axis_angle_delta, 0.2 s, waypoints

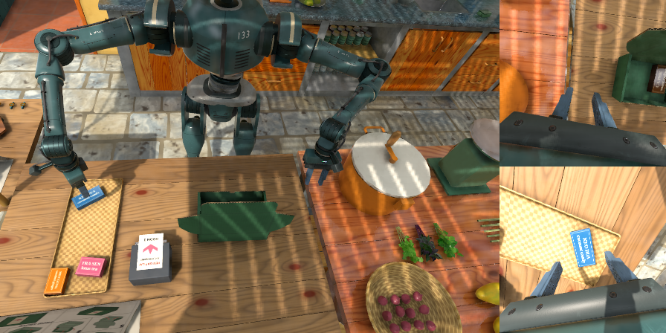R 473 -458 105, 3 -3 -100, -75 -66 0, 80. L 458 342 210, 25 0 -97, 0 -100 0, 36. Base. Camera 991 22 1023, -57 10 -81, 0 99 12

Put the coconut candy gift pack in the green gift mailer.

right position: 0.0 0.0 -0.3; rotation: 0.92 -0.37 -0.17 0.1; gripper: 7.6
left position: 0.0 0.0 0.0
base: 0.0 0.0 0.0
